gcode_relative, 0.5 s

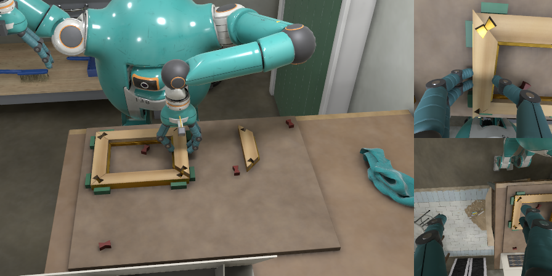R 291 -330 270, 0 0 -100, 0 100 0, 126, tips 0 -75 146, 12 74 147, -12 74 147. L 410 59 55, 0 0 -100, 0 -100 0, 31, tips 0 24 145, 12 -24 147, -12 -24 147. Base. Camera 1339 38 950, -73 7 -68, 10 100 0

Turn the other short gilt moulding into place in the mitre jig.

T2 G91 G1 X0.6 Y-0.6 Z-12.5 A0.0 B0.0 C0.0 S16.5
